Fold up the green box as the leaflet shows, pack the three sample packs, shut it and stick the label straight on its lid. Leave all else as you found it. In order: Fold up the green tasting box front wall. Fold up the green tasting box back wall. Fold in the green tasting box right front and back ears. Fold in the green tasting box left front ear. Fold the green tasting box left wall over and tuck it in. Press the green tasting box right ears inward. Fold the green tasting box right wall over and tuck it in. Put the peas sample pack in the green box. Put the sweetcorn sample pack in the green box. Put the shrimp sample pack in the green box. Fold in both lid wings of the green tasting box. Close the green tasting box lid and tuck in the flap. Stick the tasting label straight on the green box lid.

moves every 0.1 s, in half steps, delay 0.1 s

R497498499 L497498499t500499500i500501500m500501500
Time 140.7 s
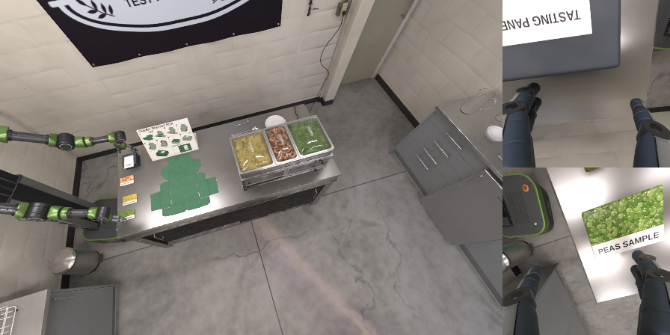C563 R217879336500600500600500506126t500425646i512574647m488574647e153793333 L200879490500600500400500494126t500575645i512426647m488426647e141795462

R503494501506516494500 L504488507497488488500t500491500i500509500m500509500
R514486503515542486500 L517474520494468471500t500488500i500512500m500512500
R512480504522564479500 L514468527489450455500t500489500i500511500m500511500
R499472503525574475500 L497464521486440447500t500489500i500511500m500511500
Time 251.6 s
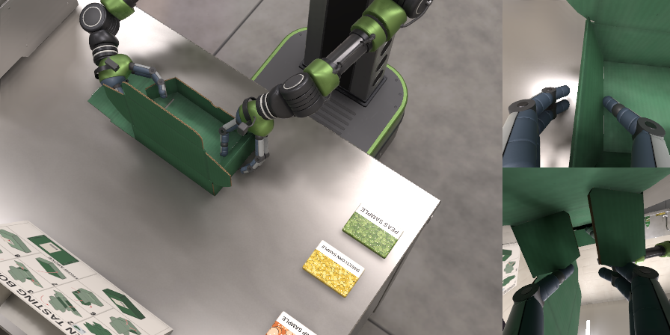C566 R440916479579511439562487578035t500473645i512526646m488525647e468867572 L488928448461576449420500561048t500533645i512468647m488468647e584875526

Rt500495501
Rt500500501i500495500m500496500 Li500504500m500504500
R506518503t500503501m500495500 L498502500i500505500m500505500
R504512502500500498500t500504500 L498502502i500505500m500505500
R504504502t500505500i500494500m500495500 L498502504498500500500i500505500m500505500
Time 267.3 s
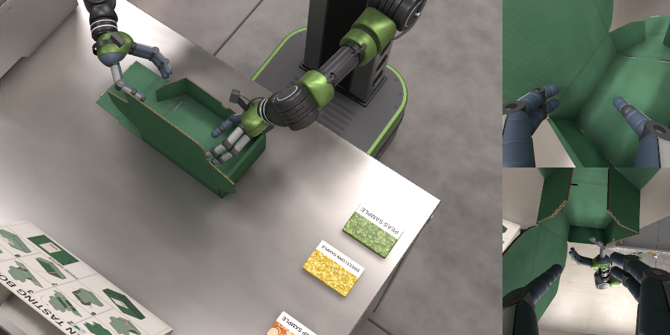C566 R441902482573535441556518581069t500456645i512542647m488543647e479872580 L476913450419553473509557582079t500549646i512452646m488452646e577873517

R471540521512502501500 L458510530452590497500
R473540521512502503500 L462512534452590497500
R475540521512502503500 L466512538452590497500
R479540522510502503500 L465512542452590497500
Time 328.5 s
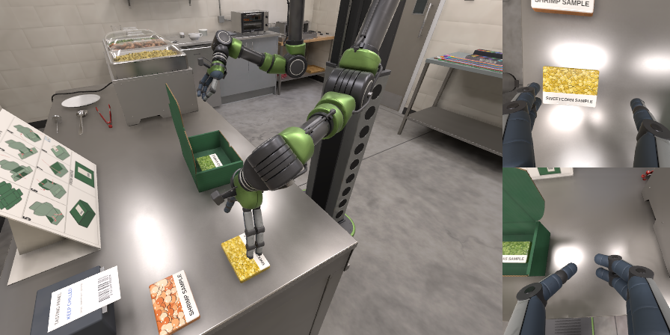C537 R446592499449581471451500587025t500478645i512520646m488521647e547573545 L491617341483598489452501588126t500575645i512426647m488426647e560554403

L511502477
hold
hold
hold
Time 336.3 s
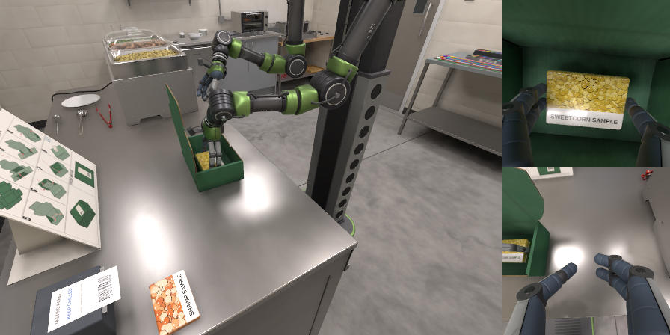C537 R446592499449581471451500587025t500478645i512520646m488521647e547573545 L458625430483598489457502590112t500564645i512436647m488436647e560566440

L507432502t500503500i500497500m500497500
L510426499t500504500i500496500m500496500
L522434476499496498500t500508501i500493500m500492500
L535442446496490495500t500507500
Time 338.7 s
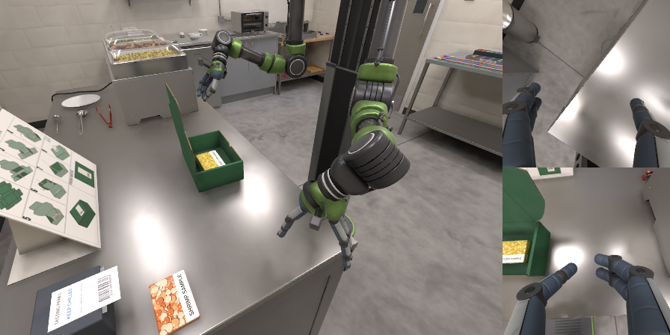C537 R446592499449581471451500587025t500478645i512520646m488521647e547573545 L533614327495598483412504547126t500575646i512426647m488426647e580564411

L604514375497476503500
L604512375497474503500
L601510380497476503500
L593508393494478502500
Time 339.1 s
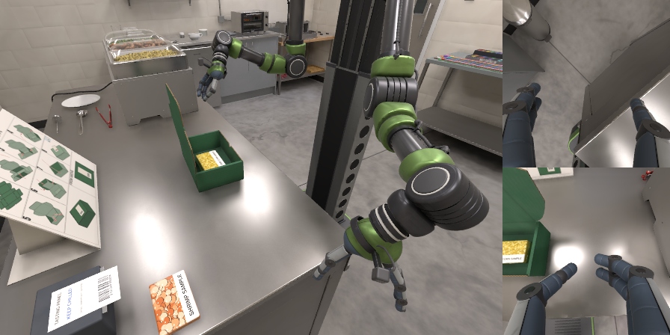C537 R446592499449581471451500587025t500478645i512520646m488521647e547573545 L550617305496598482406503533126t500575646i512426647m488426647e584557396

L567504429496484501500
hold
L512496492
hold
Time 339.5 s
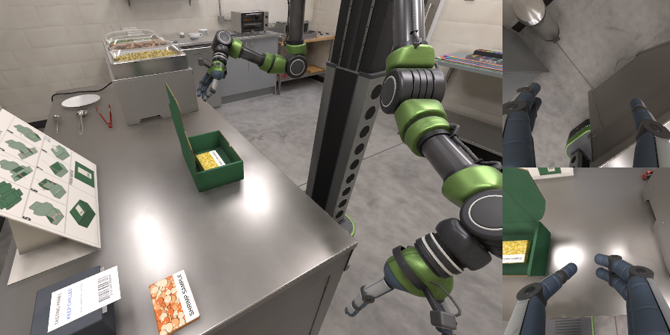C537 R447592499449581471451500587025t500478645i512520646m488521647e547573545 L561618293497598480403502525126t500575646i512426647m488426647e588549385

hold
hold
hold
hold
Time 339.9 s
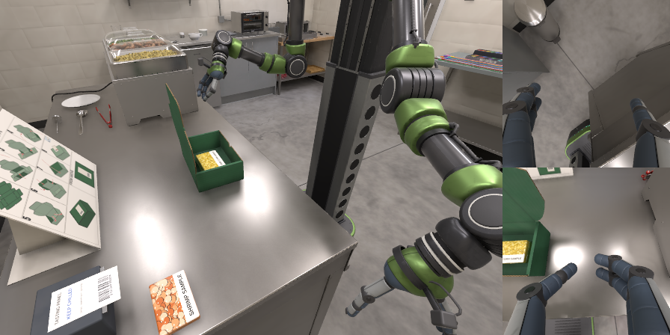C537 R446592499449581471451500587025t500478645i512520646m488521647e547573545 L561618293497598480403502525126t500575646i512426647m488426647e588549385

L499498504
hold
hold
hold
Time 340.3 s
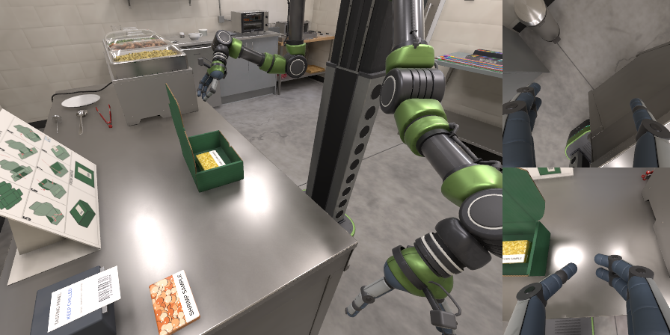C537 R446592499449581471451500587025t500478645i512520646m488521647e547573545 L561618293497598480403502525126t500575646i512426647m488426647e588549385

hold
hold
B498504494
B495510484
B492518473
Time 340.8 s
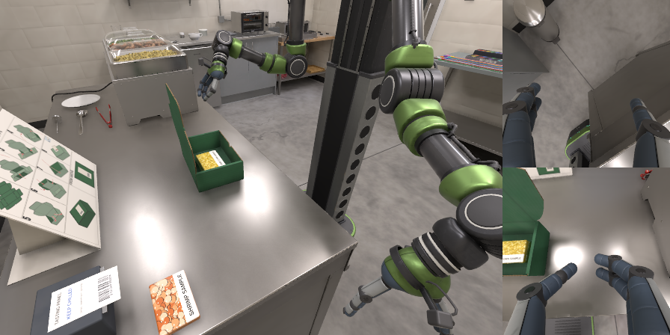C537 R447592500449581472452500588025t500478645i512520646m488521647e548573545 L559618293497598480404502526126t500575646i512426647m488426647e588549385

B490525462
B487531452
B485537444
B483542437
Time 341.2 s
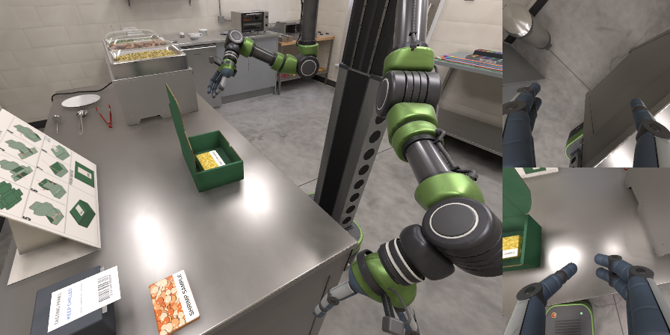C537 R457592510445581478463500593025t500478645i512520646m488521647e561573542 L542618290494598480408502538126t500575646i512426647m488426647e583549378

B482546431
B481548426
B481550423
B481551422
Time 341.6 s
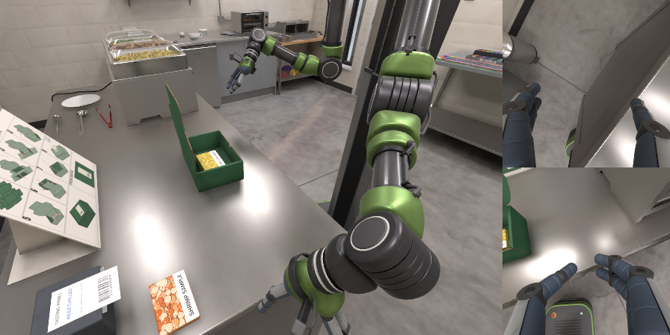C537 R478592522442581491484500599025t500478645i512520646m488521647e585573532 L514618290490598482418502557126t500575646i512426647m488426647e573549367

B481551423
B481549425
B482547429
B483543434
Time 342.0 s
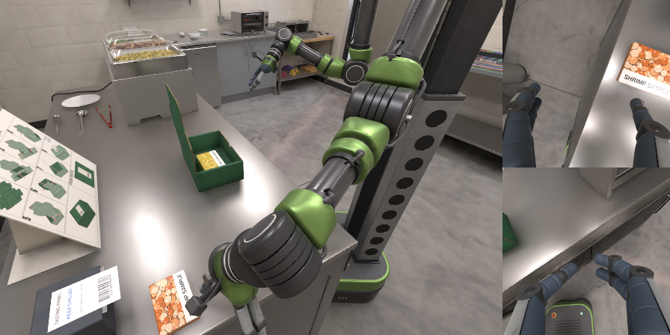C537 R502592530441581504507500600025t500478645i512520646m488521647e609573516 L483618296486598485433502574126t500575646i512426647m488426647e558549358

B485538441
B487532450
B489526460
B491519470
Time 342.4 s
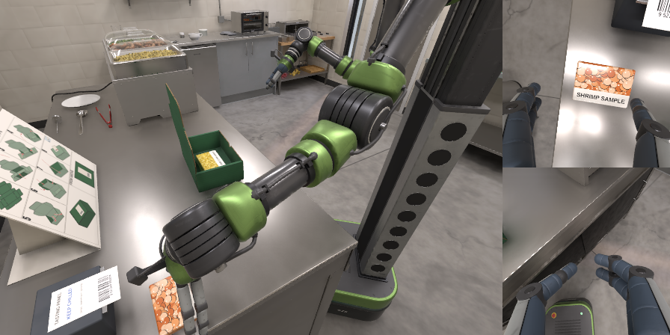C537 R520592533443581514524500597025t500478645i512520646m488521647e624573499 L462618305484598487447502585126t500575646i512426647m488426647e546549354

B495512480
B498506491
hold
hold
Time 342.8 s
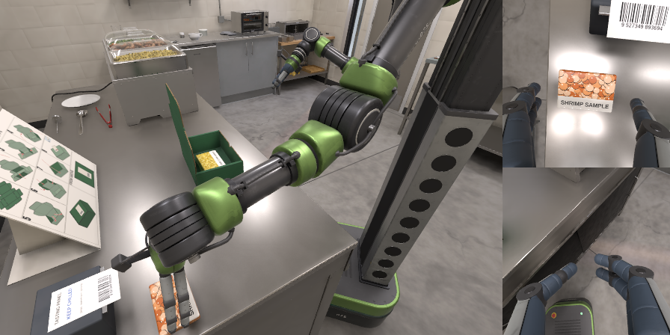C537 R526592533444581517529500596025t500478645i512520646m488521647e628573493 L456618309483598488451502587126t500575646i512426647m488426647e541549353

hold
hold
hold
hold
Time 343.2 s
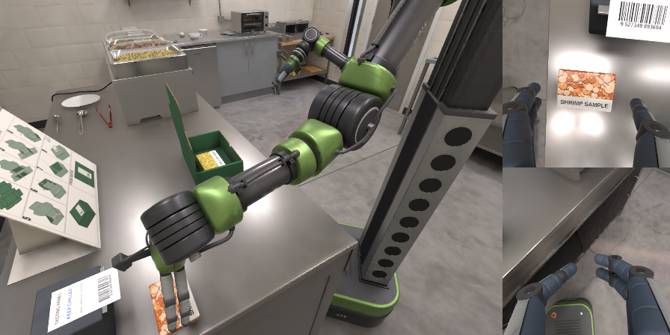C537 R525592534444581517529500596025t500478645i512520646m488521647e629573493 L456618309483598488451502587126t500575646i512426647m488426647e541549352

hold
hold
hold
hold
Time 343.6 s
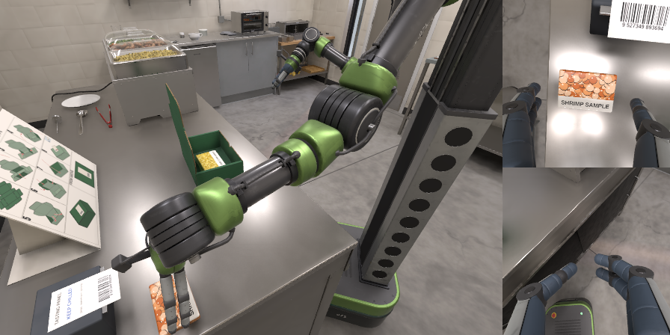C537 R525592533444581517529500596025t500478645i512520646m488521647e629573492 L456618309483598488451502587126t500575646i512426647m488426647e541549352

hold
hold
L501522502
L498546501
L497564503
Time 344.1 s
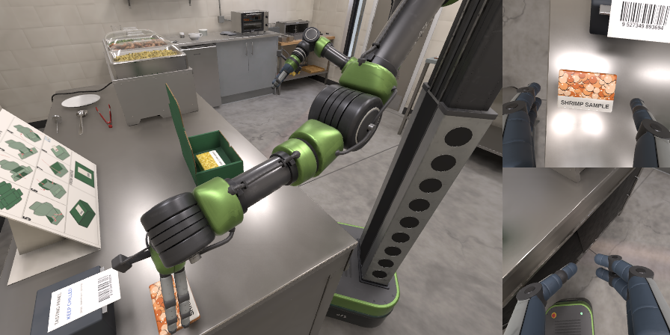C537 R526592533444581517529500596025t500478645i512520646m488521647e629573492 L456619309483598488451502587126t500575646i512426647m488426647e541549352

L499566503
L501548502
L503522501499500503500
hold
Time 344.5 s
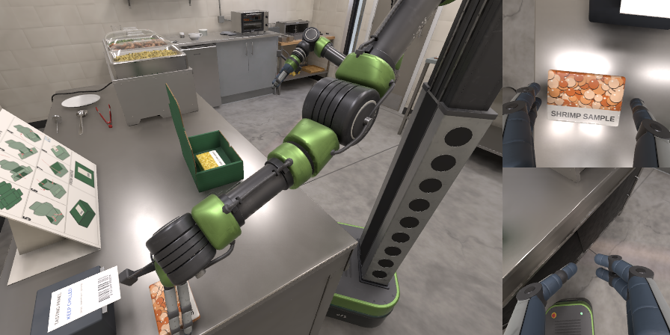C537 R525592533444581517529500596025t500478645i512520646m488521647e629573492 L455630309484598488451502587126t500575646i512426647m488426647e537544349

hold
hold
hold
Lt500492500i500508500m500508500
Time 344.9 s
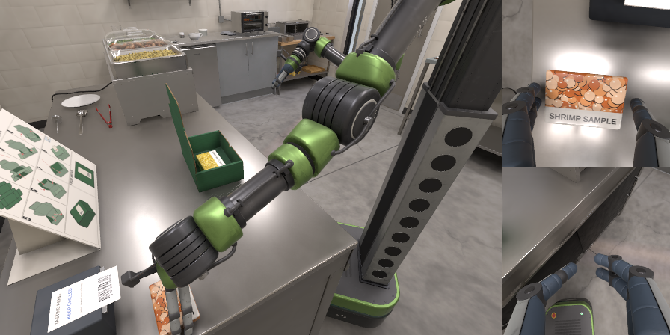C537 R526592533444581517529500596025t500478645i512520646m488521647e629573492 L455631309483598488451502587126t500575646i512426647m488426647e538545349

L503498501t500488500i500512500m500512500
Lt500489500i500511500
Lt500489500i500506500m500511500
Lt500501500i500496500m500512500
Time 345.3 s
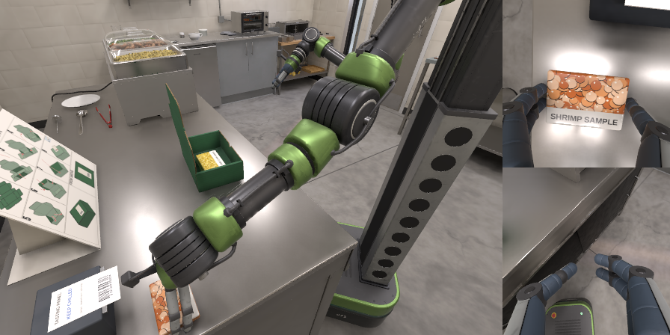C537 R525592533444581517529500596025t500478645i512520646m488521647e629573492 L455631309483598488451502587113t500565645i512436647m488435646e538545349

Lt500497501i500503501m500502501
Lt500493502i500507501m500504502
Lt500486502i500510501m500505502
Lt500488502m500508502
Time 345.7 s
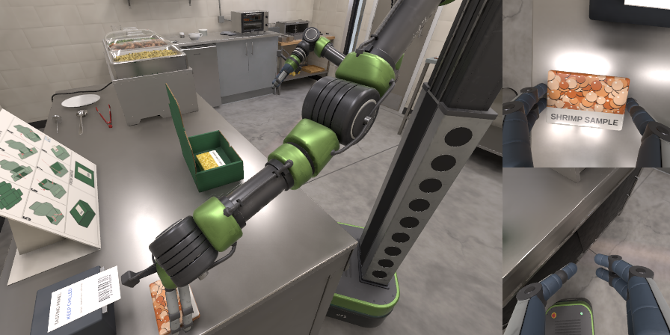C537 R526592533444581517529500596025t500478645i512520646m488521647e629573492 L455631309483598488451502587112t500565646i512437647m488436647e537545349

Lt500488502i500508501m500509501
Li500509502m500510502
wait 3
L503488501
L503470501
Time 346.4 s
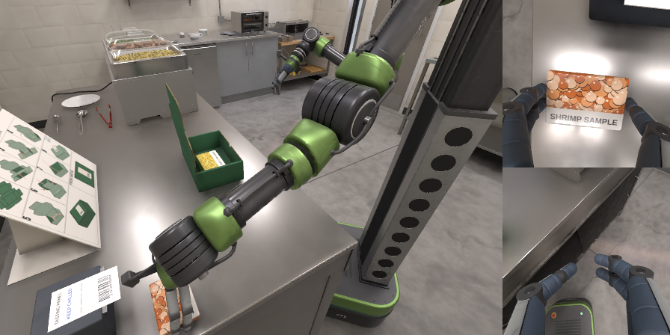C537 R526592533444581517529500596025t500478645i512520646m488521647e629573492 L455630309483598488451502587111t500564646i512436647m488436647e537544349

L509456528500502500500
L523454577502504499500
L537456625503506497500
L548458651501506497500
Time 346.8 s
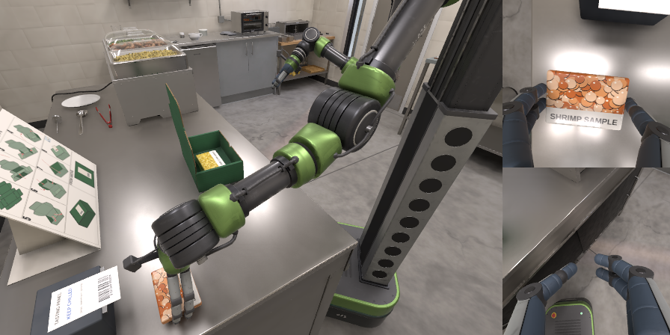C537 R525592533444581517529500596025t500478645i512520646m488521647e629573492 L457625316483598489452502588111t500564646i512436647m488436647e542551354

L553456659500506500500
L554456661501506502500
L553456659501506502500
L553456659501506502500
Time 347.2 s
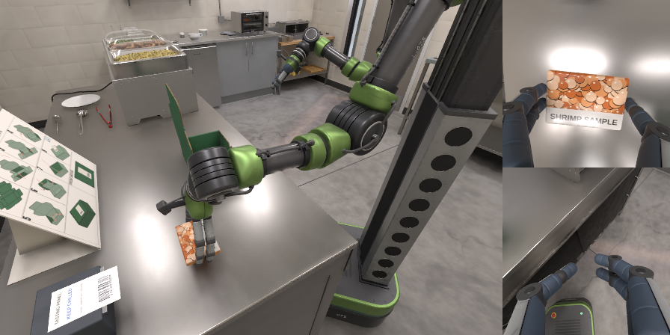C537 R526592534444581517529500596025t500478645i512520646m488521647e629573492 L465618342483598489455502589111t500564646i512436647m488436647e557565371

L549458661
L544458663501504502500
L530460665501504502500
L516466668501504502500
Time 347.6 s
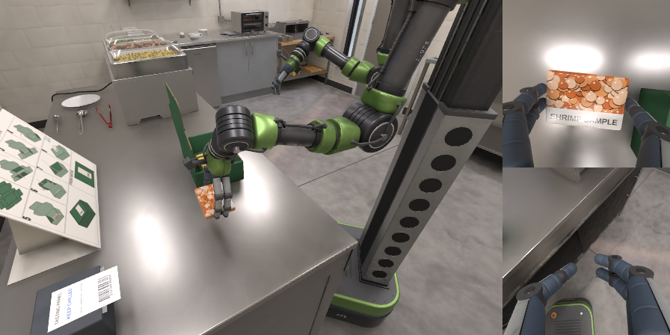C537 R526592533444581517529500596025t500478645i512520646m488521647e629573492 L472611369482598489458502591111t500564646i512436647m488436647e570571384

L497472668
L480482667
L462488664
L451496662500498500500
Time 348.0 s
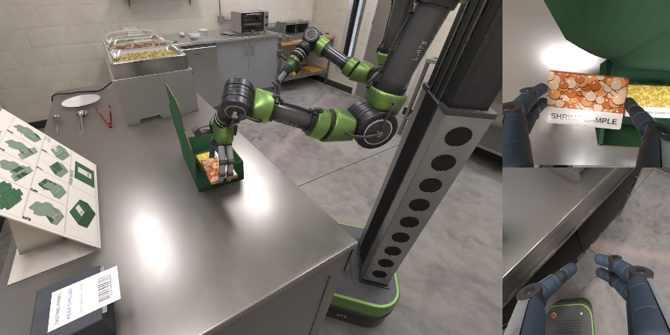C537 R526592534444581517529500596025t500478645i512520646m488521647e629573492 L471607398481598489459502591110t500564646i512436647m488436647e574572390

L445500657
L446502649502498499500
L456514620
L472538575
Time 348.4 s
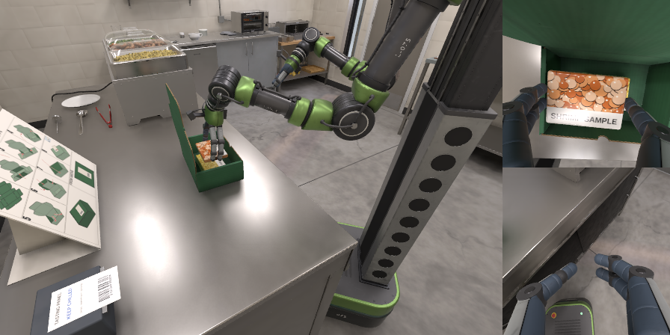C537 R525592534444581517529500596025t500478645i512520646m488521647e629573492 L461607424482598489458503591110t500564646i512436647m488436647e564569396

L487562532
L496576506
L499568496
L501542496
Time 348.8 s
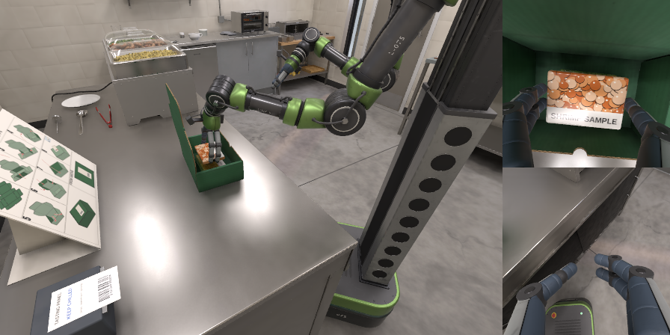C537 R526592534444581517529500596025t500478645i512520646m488521647e629573492 L459618430482598489458502591110t500564646i512436647m488436647e560568399

L501518497
hold
hold
hold
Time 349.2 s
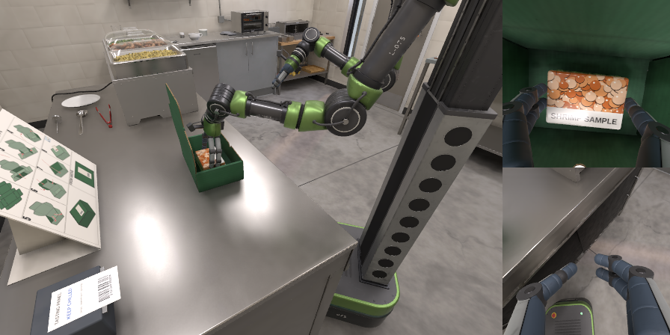C537 R526592534444581517529500596025t500478645i512520646m488521647e629573492 L458622430482598489458502591110t500564646i512436647m488436647e560568399

hold
hold
hold
L501498497
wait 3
Rt500492500i500509500m500508500 Lt500494501i500505501m500505501
Rt500484500i500517500m500516500 Lt500499500i500501500m500501500
Rt500479500i500522500m500521500 Lt500501500i500499500m500499500
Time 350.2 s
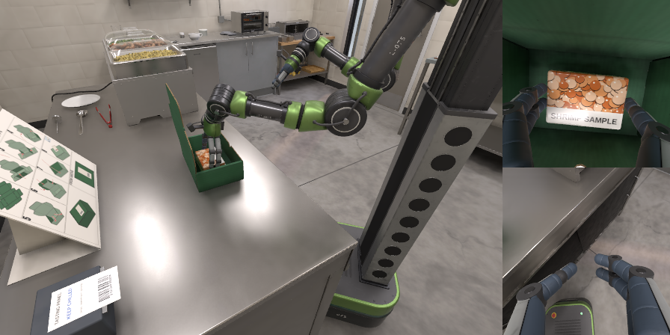C537 R526592534444581517529500596027t500477645i512521646m488522647e629573492 L458622430482598489458502591111t500564646i512436647m488436647e560568399

Lt500503500i500497500m500497500
Lt500504500i500496500m500496500
Ri500504500 Lt500508500i500493500m500493500
Lt500507500i500493500m500493500
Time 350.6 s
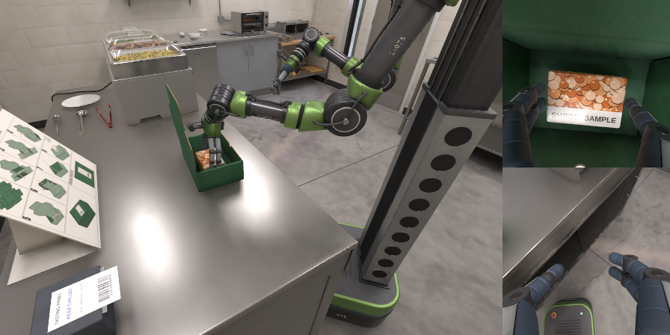C537 R526592534444581517529500596067t500457645i512542646m488541647e629573492 L458622430482598489458502591117t500567645i512433647m488433647e560568399

Lt500506500
hold
hold
L504488499
L504464501
